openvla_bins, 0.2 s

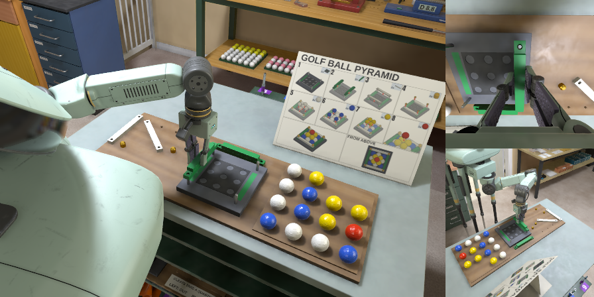R -66 25 937, -4 76 64, -89 -32 33, 18. Base. Camera 703, 4 -77 -64

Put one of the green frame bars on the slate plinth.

128 129 129 128 128 128 1 128 128 128
